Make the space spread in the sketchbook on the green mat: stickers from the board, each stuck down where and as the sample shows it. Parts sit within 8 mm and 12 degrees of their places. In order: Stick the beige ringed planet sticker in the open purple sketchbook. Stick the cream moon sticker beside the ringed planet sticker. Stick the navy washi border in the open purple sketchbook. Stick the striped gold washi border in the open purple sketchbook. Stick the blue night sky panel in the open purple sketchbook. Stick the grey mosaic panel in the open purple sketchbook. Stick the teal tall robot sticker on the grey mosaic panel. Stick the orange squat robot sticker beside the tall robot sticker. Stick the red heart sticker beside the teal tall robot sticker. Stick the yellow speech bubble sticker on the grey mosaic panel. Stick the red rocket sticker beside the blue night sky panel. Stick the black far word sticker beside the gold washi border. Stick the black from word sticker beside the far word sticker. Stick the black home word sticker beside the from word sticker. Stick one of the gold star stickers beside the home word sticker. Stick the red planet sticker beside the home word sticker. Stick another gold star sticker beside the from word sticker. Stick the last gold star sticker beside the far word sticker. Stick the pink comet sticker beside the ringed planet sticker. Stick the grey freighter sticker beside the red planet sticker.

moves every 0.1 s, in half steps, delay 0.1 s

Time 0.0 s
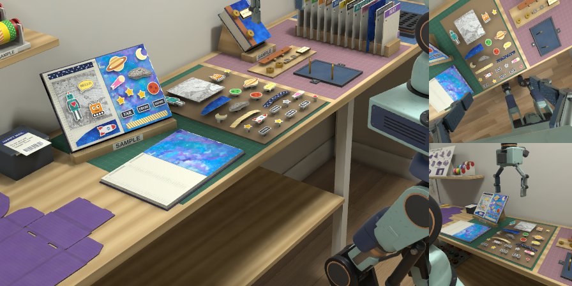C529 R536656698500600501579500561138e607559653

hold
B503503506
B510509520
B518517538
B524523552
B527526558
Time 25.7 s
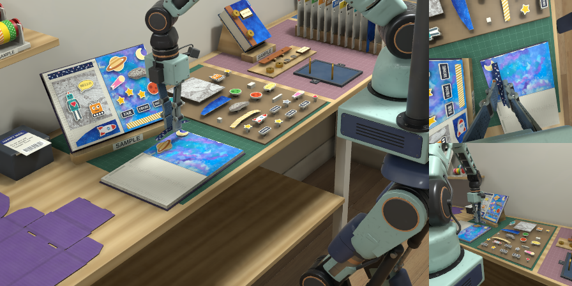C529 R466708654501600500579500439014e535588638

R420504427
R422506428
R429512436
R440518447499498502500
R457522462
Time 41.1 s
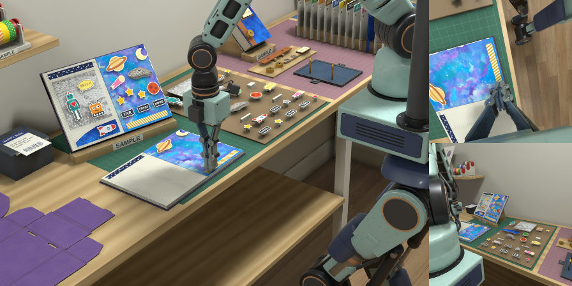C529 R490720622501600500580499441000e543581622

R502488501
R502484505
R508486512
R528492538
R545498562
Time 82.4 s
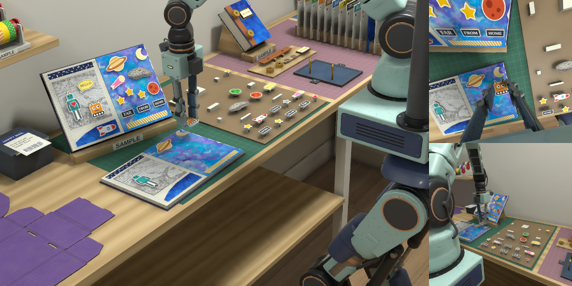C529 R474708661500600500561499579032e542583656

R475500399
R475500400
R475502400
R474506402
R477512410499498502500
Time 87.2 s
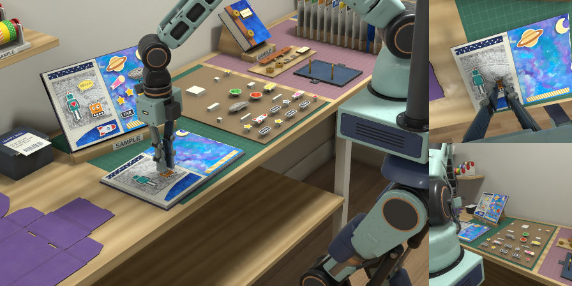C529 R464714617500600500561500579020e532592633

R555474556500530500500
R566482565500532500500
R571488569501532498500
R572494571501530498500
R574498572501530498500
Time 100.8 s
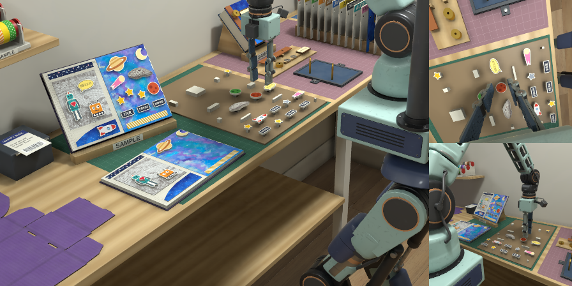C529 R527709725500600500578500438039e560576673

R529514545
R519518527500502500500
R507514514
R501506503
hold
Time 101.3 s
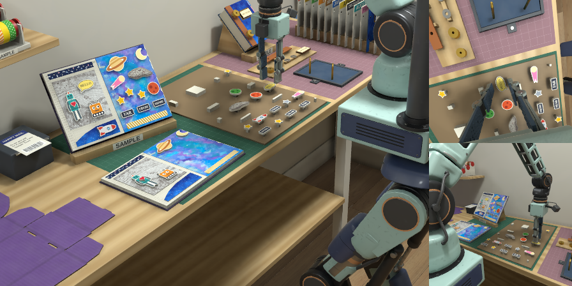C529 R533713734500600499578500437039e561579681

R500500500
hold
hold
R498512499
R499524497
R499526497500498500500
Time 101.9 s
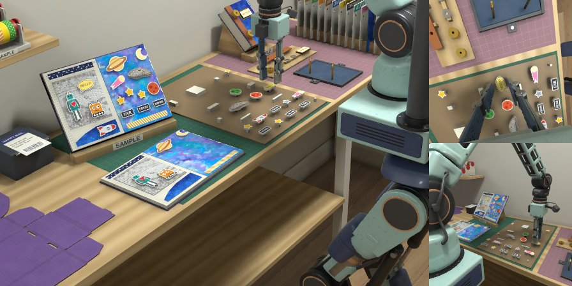C529 R533714734500600500578500437039e561580681

R500518500
R500510500
hold
hold
R500500500500500500483
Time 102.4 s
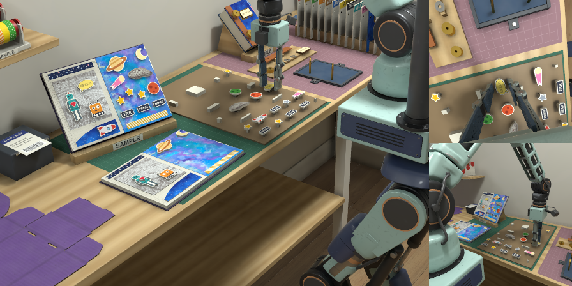C529 R533718734500600500578500438039e559582683

hold
hold
hold
R500498500
R500486500
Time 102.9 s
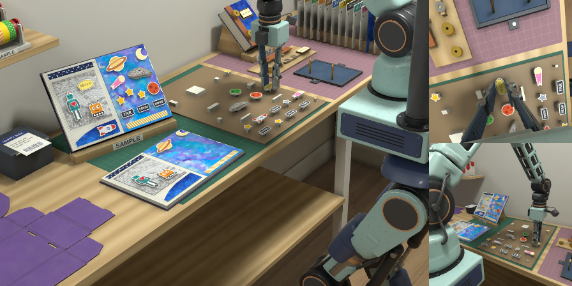C529 R533718734500600500578500438025e559582683

R499472497
R492468488
R483472478
R467476456
R451480436
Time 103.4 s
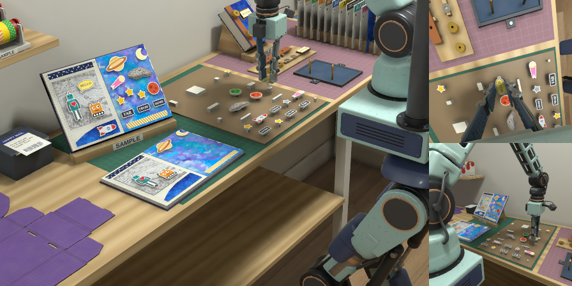C529 R530711730500600500578500438025e561578679

R441486423501498498500
R434492414
R433496411
R435500412
R437500413
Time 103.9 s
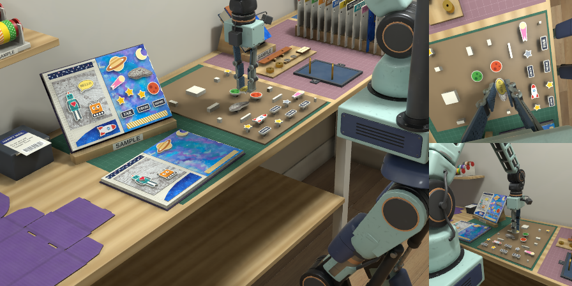C529 R513708708501600500579500438025e555575665

R435500412e481502462
R433500411499498502500e479506463
R432500413e476508459
R433500411e474512459
R433500411e474514459
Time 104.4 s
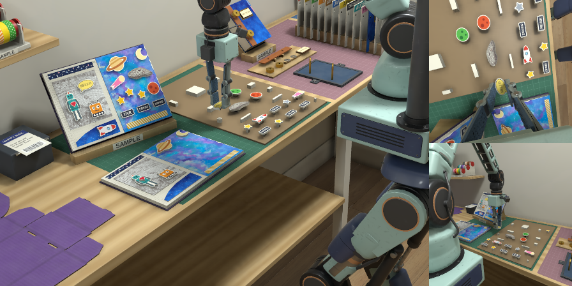C529 R494708683500600500579500439025e549576653

R434500414500498500500e474516459
R433500411e472520458
R433502411e472522458
R434502414e471526460
R434500414e471528460
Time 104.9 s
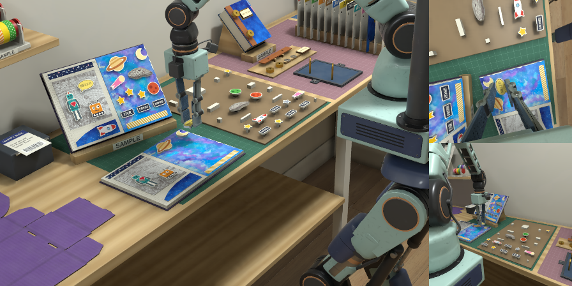C529 R475708659501600500580499440025e541582641

R434500414e473532461
R434502414499498502500e471536460
R436506415e471542462
R443512424e471544466
R451516436e473544471
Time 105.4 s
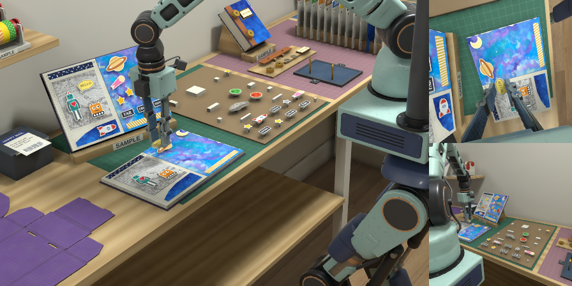C529 R457709635501600500580499440025e532592630

R465520455e477536482
R477522471e485526489
R490516487e493514495
R497506497e498504499
Re499500502
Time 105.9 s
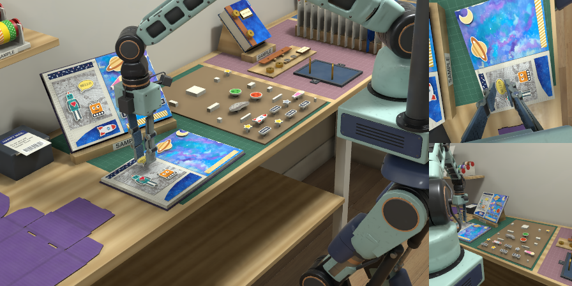C529 R450714626500600500580500440025e526601625

hold
hold
R502510501
R501520503
R499522502
R500516500
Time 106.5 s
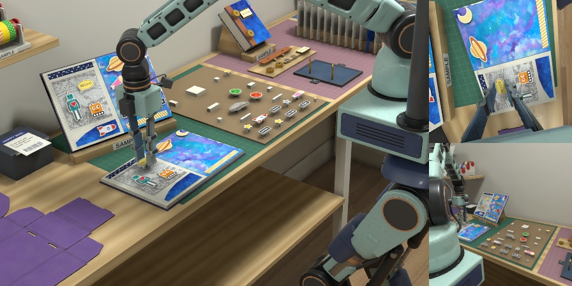C529 R450716626500600500580500440025e526602625

R500510500
R500506500502500501510
R500502500502500501505
hold
hold
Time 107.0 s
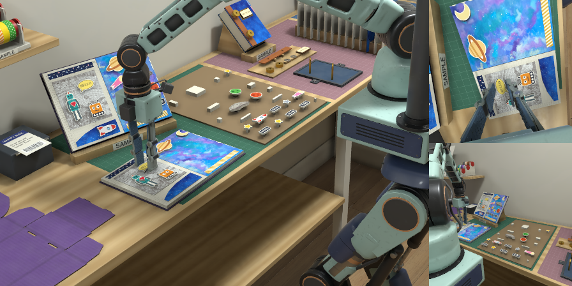C529 R450719626500600500580500440031e525603625

hold
R500492500
R500484500
R500484500
R500492500
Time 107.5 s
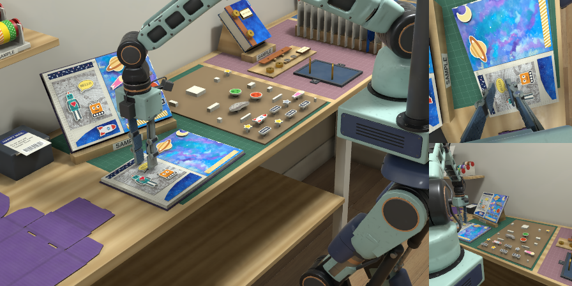C529 R450716626500600500580501440031e526602625

hold
hold
R500500500500500500476
hold
hold
hold
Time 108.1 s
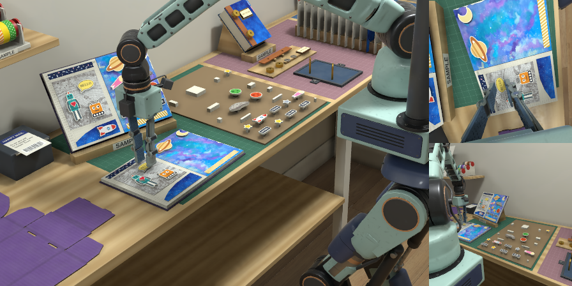C529 R450716626500600500580500440020e526602625

hold
hold
R500504500
R500512500
R500516500
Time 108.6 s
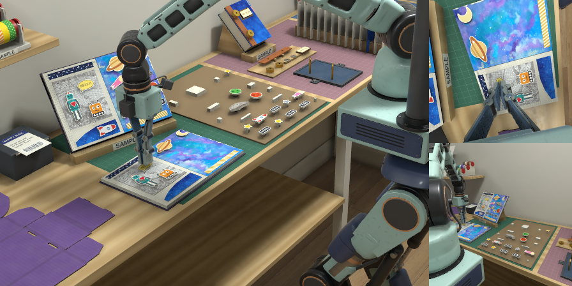C529 R450717626500600500580500440004e526602625

R500514500
R500510500
hold
hold
R500494500
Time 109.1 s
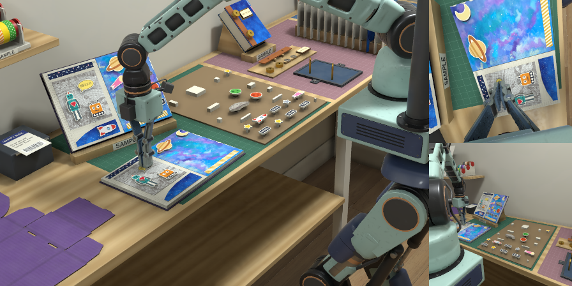C529 R450718626500600500580501440001e525603625

R502480501501500498523
R510468508
R521466517
R542470535
R560474547
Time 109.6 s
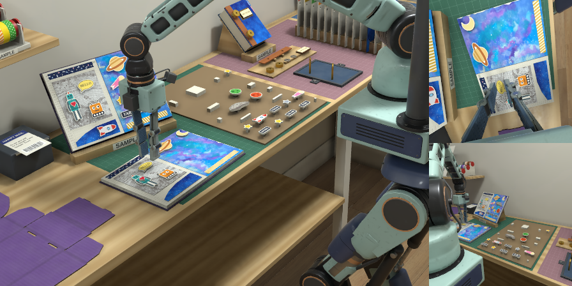C529 R454712629500600500580500440029e528598625

R575480560500502500500
R578488561
R581494565
R583498565
R583500565
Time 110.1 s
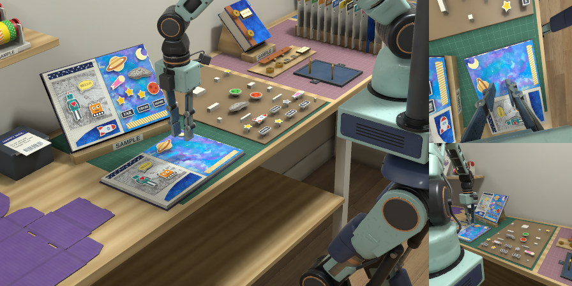C529 R473708644499600500580501440029e540583632

R581500565499502497500
R581500565
R581500565
R581500565
R580500564501502498500
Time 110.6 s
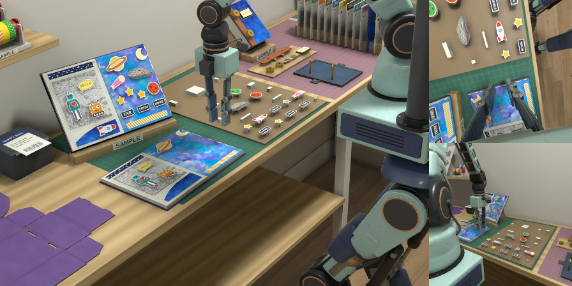C529 R496708662500600500579500439029e551573641

R581502565
R580504562
R574508557
R560514547500502500500
R542518535
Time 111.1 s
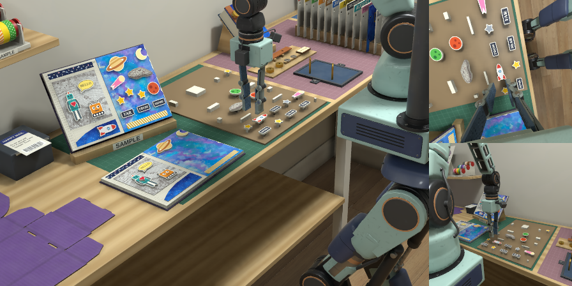C529 R519710680500600500579500438029e560568650

R526518522
R511512509
R503506503
hold
hold
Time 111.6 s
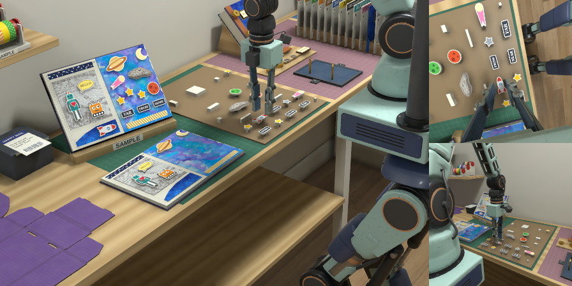C529 R524713684500600500578500438029e560569654

hold
R498512499
R496524498
R496526498
R498518499
R501510498
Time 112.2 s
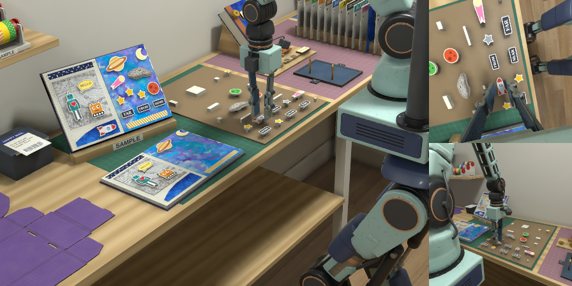C529 R524716684500600500578500438029e557571655

hold
hold
R500500500500500500484
hold
hold
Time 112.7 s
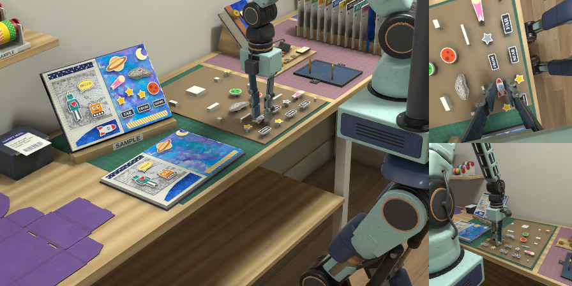C529 R524718684500600500578500438023e556572656

hold
R500498500
R500486500500500500495
R498472499
R493468491
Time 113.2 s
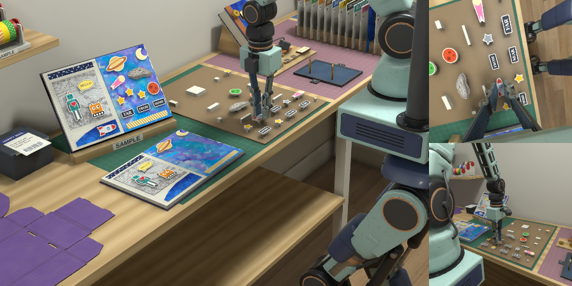C529 R524716684500600500578500438017e557571655

R487472479
R474476459
R461478438
R454484424
R450492418500498500500e491500466
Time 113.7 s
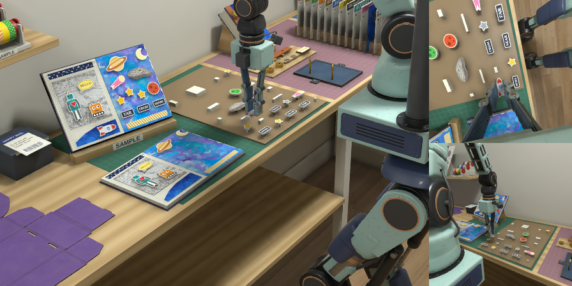C529 R517709673500600500578500438017e560568648

R452498419
R450500418
R446500417
R449500420500498500500
R450500418
